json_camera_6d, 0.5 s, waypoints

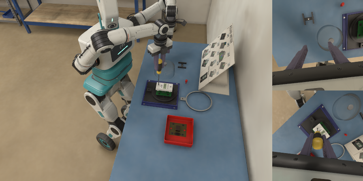R 132 -137 1213, 5 66 75, 85 -41 31, 29. L 217 -290 1419, 5 67 74, -20 74 -64, 73. Base. Camera 1057, -5 -66 -75
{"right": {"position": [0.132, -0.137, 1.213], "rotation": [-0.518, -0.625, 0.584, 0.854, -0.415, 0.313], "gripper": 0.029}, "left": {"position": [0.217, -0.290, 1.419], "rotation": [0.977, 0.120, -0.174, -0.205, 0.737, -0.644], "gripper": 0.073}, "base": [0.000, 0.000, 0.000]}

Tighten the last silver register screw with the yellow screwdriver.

{"right": {"position": [0.134, -0.136, 1.215], "rotation": [0.479, -0.673, 0.564, 0.877, 0.330, -0.351], "gripper": 0.000}, "left": {"position": [0.218, -0.290, 1.419], "rotation": [0.977, 0.120, -0.174, -0.205, 0.736, -0.645], "gripper": 0.073}, "base": [0.000, 0.000, 0.000]}
